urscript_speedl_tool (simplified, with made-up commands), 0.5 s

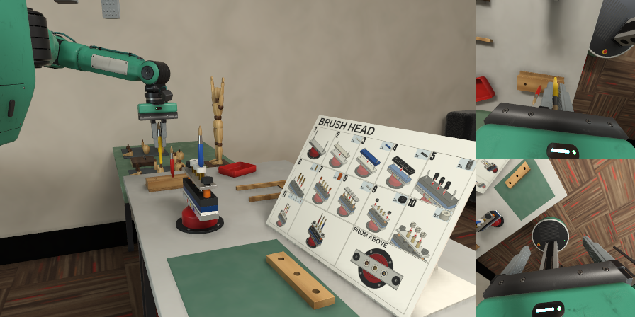R -162 -73 446, 0 100 0, -4 0 -100, 110. L -239 224 1124, 3 100 -6, -94 0 -35, 12. Base. Camera 381, 0 24 97, 100 1 0

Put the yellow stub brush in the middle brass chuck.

right: speedl(in_tool([0.001, 0.000, 0.000, 0.00, 0.00, 0.00]), a=5)
right: rq_move(0)
left: speedl(in_tool([0.225, -0.041, -0.069, 0.00, 0.18, 0.00]), a=5)
left: rq_move(255)
set_base([0.000, 0.000, 0.000])
